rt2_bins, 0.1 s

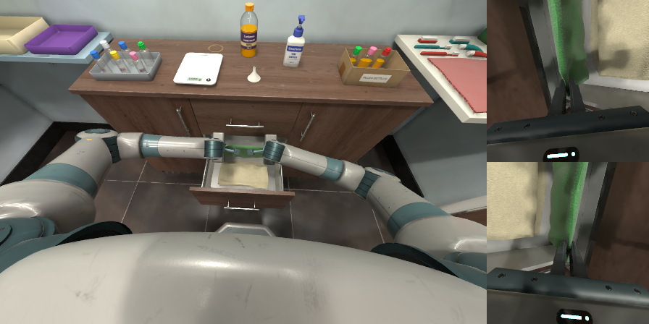R 613 -80 511, 61 1 -80, 80 1 61, 9. L 609 144 509, 60 1 -80, -80 -1 -60, 8. Base. Head 4 60. Camera 121 5 1211, 50 4 -87, 7 -100 0

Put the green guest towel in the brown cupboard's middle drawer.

0 125 129 123 128 131 128 244 125 128 123 128 131 128 243 128 128 128 128 128
